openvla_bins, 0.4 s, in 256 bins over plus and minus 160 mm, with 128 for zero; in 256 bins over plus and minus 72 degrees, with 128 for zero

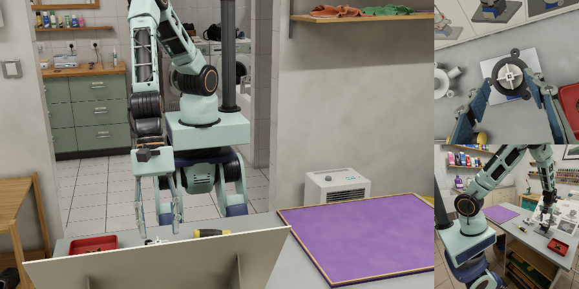R -134 189 988, 11 99 -4, -98 10 -20, 60. Base. Camera 636, -2 -94 -34

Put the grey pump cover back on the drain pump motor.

193 99 130 129 128 128 104 128 128 128
